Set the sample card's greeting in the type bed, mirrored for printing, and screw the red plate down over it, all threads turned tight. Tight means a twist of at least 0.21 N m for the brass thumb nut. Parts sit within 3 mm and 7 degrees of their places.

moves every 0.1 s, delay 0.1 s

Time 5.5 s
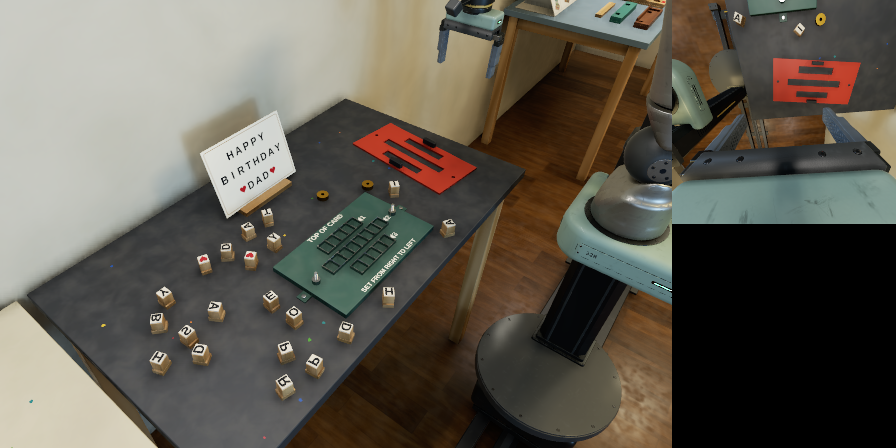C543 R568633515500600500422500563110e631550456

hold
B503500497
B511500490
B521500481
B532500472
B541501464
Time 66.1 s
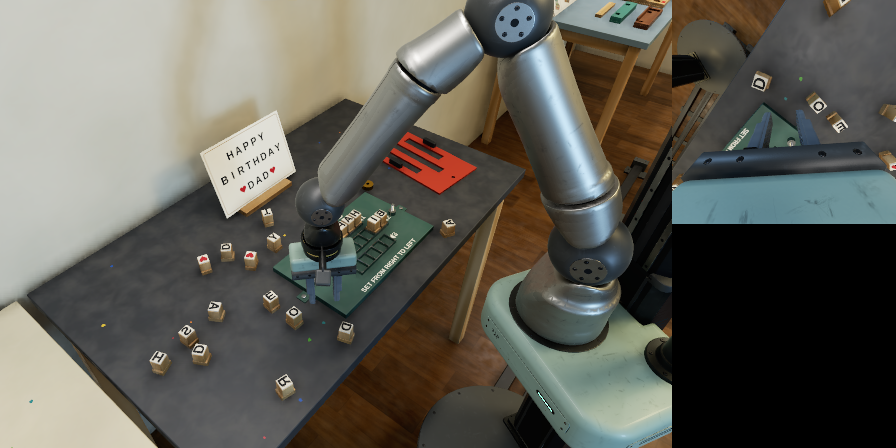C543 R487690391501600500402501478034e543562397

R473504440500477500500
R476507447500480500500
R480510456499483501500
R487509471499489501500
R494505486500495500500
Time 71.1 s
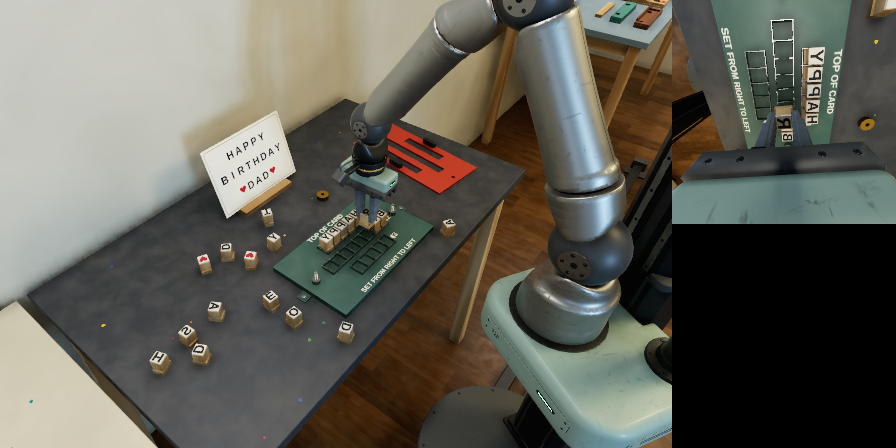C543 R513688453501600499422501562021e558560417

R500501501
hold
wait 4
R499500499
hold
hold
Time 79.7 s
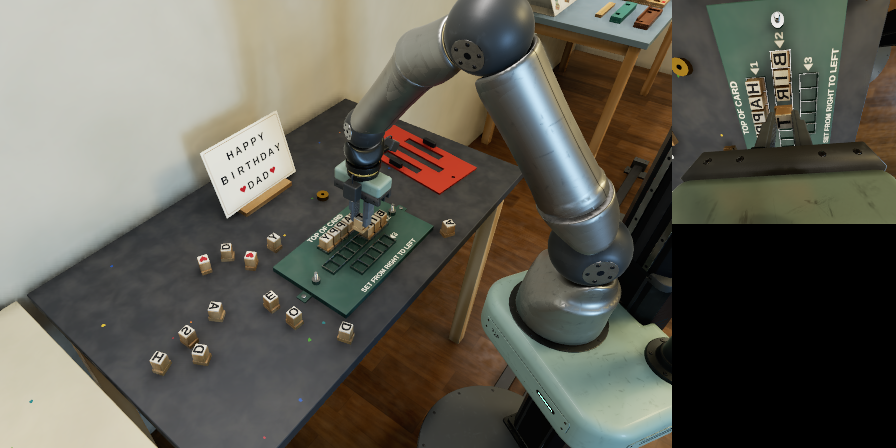C543 R509688448500600500578500437021e539564394

R500500500
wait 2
R500505500
R500511501
R501514501
R501515500
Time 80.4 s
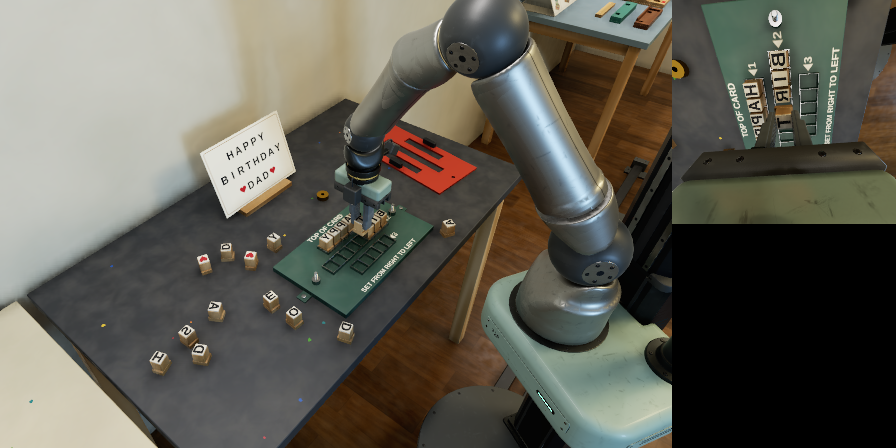C543 R509692449501600500578500437021e537566396

R500513500
R500511500
R500508499
R500506500
R500504500
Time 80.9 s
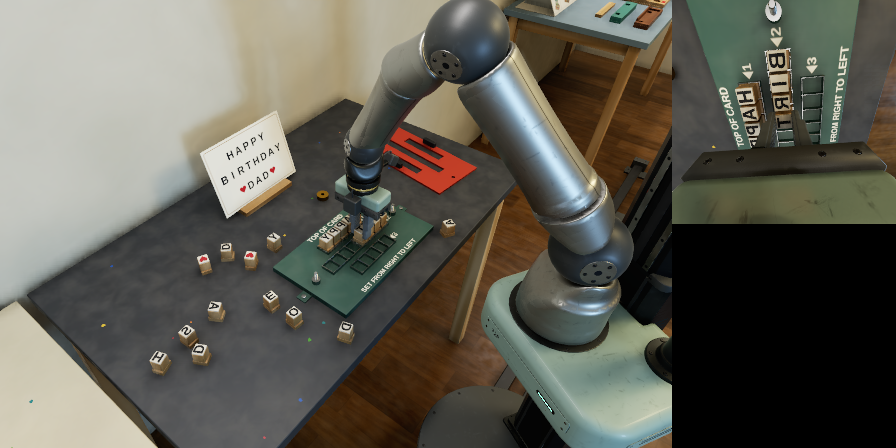C543 R509698449500600500578500437021e534569398

R500503500
hold
hold
R500500500500500500513
hold
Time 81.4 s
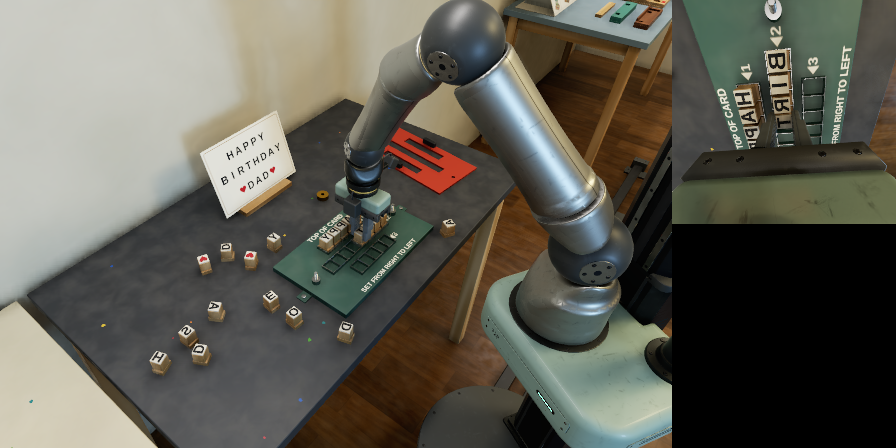C543 R509699449500600500578500437025e533569398

hold
hold
hold
R499494500
R498486498500499500500
R491476492499494500500
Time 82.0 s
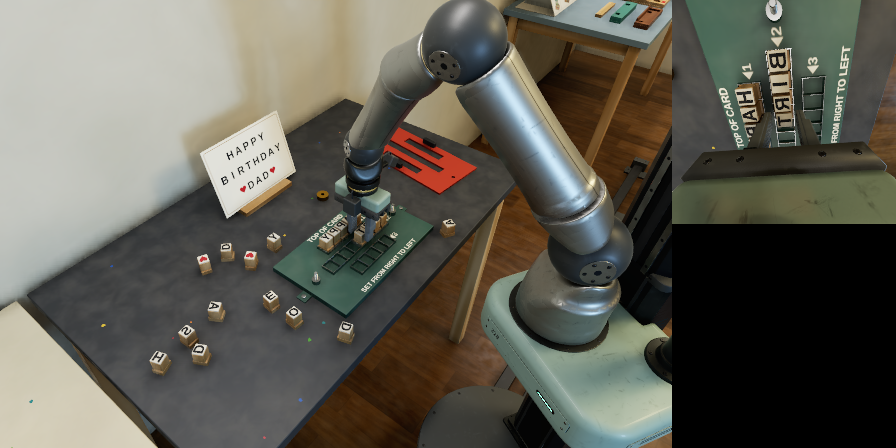C543 R509696448500600500578500437034e535567397

R481470485500489500500
R468476474500481500500
R458488465500475500500
R452497461500472500500
R450499459500470500500
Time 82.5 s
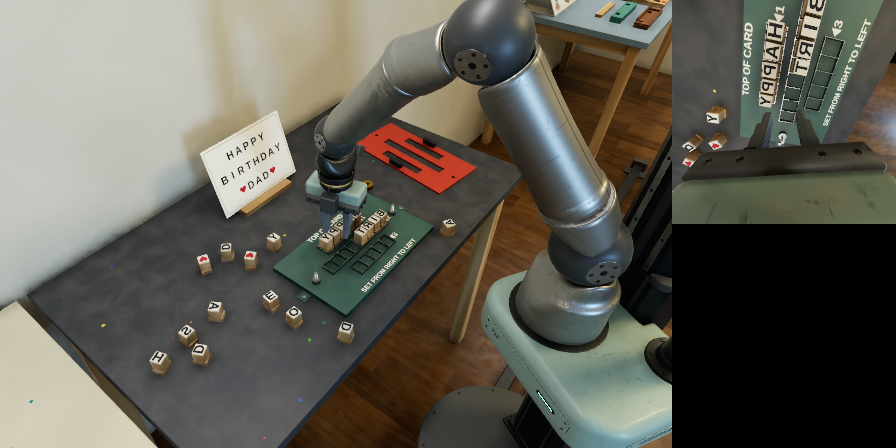C543 R490686433500600500596499471034e537565387

R449500458500469500500
R449500458500470501500
R449500458500470501500
R449500458499469500500
R449501458499470500500
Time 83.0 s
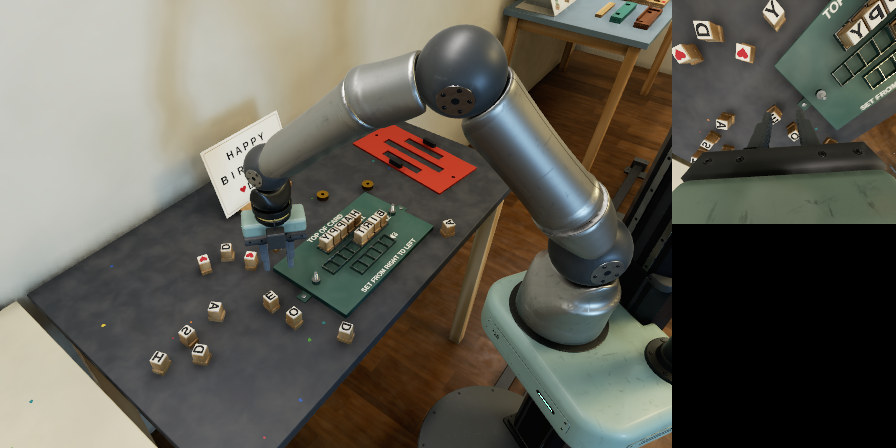C543 R462686409501600500595499530034e528573380

R449501459500470501500
R450500459500470501500
R449501458500470501500
R449504458500470501500
R451508459500470500500
